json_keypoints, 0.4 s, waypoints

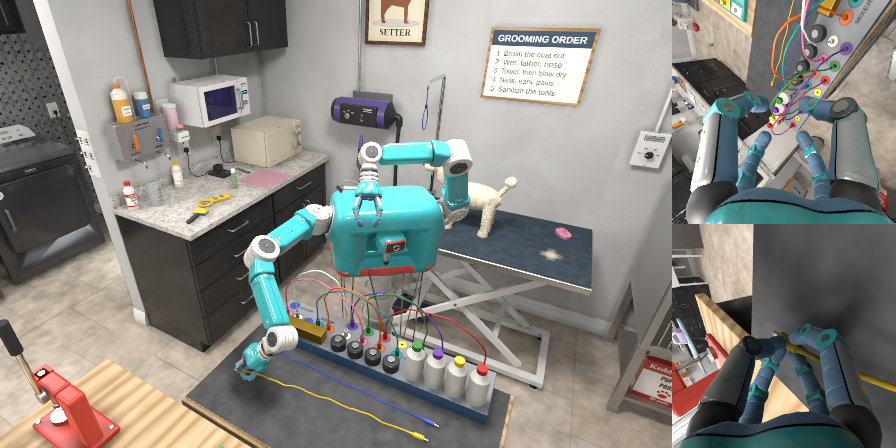R 506 -535 950, -23 -62 -75, 85 24 -47, 7, tips 0 -6 122, 16 0 122, 0 15 122, -6 0 123. L 333 -129 1339, 59 -12 -80, -69 -58 -43, 44, tips 0 29 123, 29 0 123, 0 -29 123, -29 0 123. Base. Camera 1381 -332 1923, -87 9 -48, 11 99 -1
{"right": {"points": [533.5, -460.6, 1039.3, 493.9, -538.7, 956.2, 517.2, -532.0, 943.3], "thumb": [0.0, -5.5, 122.2], "index": [15.7, 0.0, 122.2], "middle": [0.0, 15.3, 122.2], "ring": [-5.8, 0.0, 123.0]}, "left": {"points": [262.0, -114.9, 1434.6, 310.5, -147.4, 1325.0, 355.1, -110.0, 1352.5], "thumb": [0.0, 28.7, 123.0], "index": [29.1, 0.0, 122.9], "middle": [0.0, -29.1, 123.0], "ring": [-28.7, 0.0, 123.1]}, "base": [0.0, 0.0, 0.000]}

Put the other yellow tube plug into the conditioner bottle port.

{"right": {"points": [592.3, -353.8, 1117.0, 591.6, -449.1, 1043.3, 608.9, -441.7, 1036.4], "thumb": [0.0, 1.8, 117.0], "index": [3.7, 0.0, 116.1], "middle": [0.0, 4.0, 116.2], "ring": [8.3, 0.0, 114.0]}, "left": {"points": [262.3, -114.5, 1434.6, 310.8, -147.1, 1324.9, 355.4, -109.6, 1352.5], "thumb": [0.0, 28.2, 123.5], "index": [29.0, 0.0, 122.7], "middle": [0.0, -29.3, 122.8], "ring": [-28.5, 0.0, 123.2]}, "base": [-0.2, 0.0, 0.000]}
